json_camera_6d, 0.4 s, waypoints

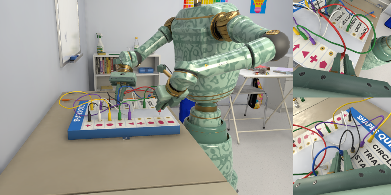R -118 2 1049, -14 87 -48, -98 -6 19, 10. L 52 34 926, -33 52 79, 88 -13 45, 11. Base. Camera 359, 1 -97 -26
{"right": {"position": [-0.118, 0.002, 1.049], "rotation": [-0.139, -0.498, -0.856, -0.980, -0.056, 0.192], "gripper": 0.010}, "left": {"position": [0.052, 0.034, 0.926], "rotation": [-0.338, -0.844, 0.417, 0.882, -0.129, 0.454], "gripper": 0.011}, "base": [0.000, 0.000, 0.000]}

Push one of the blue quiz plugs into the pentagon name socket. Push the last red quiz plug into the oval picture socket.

{"right": {"position": [-0.118, 0.014, 1.053], "rotation": [-0.139, -0.497, -0.856, -0.980, -0.057, 0.192], "gripper": 0.000}, "left": {"position": [0.050, 0.049, 0.929], "rotation": [-0.338, -0.843, 0.417, 0.882, -0.130, 0.453], "gripper": 0.000}, "base": [0.000, 0.000, 0.000]}
